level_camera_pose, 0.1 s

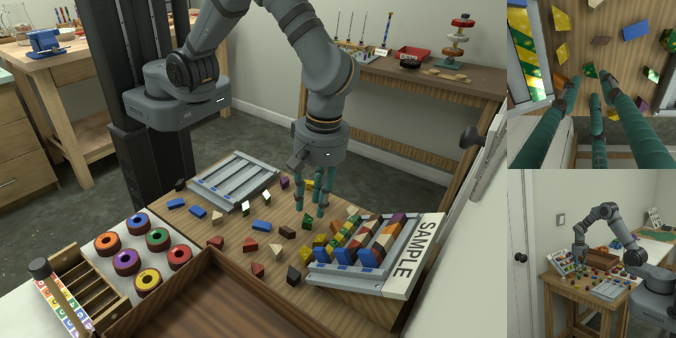R 123 478 512, 0 100 1, -100 0 -6, 38. Base. Camera 531, -1 59 80, 100 1 0
R531620378500600501400500494038 B500500500

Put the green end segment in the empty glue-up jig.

R531621378500600500402500481038
